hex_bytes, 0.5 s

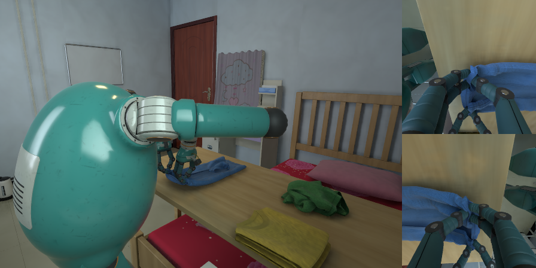R -69 400 853, -14 98 16, -75 0 -66, 0, tips 0 -9 146, 12 7 146, -12 6 147. L -155 401 939, 15 98 -15, 75 -2 66, 0, tips 0 10 146, 12 -5 147, -12 -4 147. Base. Camera 1273, 0 24 97, 100 -1 0

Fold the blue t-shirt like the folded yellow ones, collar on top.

7926EE5FA84080E7F2FFF80080080080080080080080080078E9185F47C680E80AFFF800800800800800800800800800800800800
